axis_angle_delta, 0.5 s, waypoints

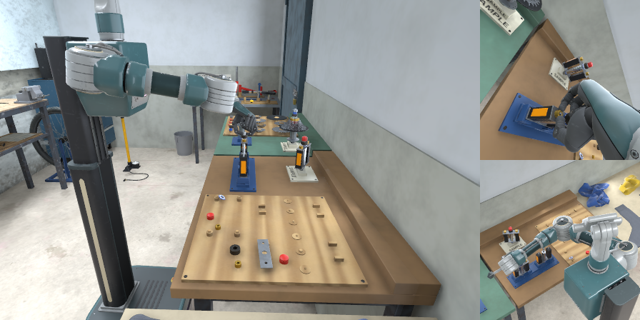R 447 178 107, -5 -35 -94, 99 -17 1, 2, tips 15 34 106, 18 57 108, 6 45 63, -10 42 56, -22 41 51. Base. Camera 499 -869 440, -6 92 -38, 100 7 1

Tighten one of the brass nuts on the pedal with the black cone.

position: -0.2 0.0 0.0; rotation: -0.01 0.00 -1.00 14.6; gripper: 0.0; thumb: 0.5 1.8 -1.1; index: 0.4 -1.8 -1.2; middle: 0.0 0.0 0.0; ring: 0.0 0.0 0.0; little: 0.1 0.0 0.1
base: 0.0 0.0 0.0
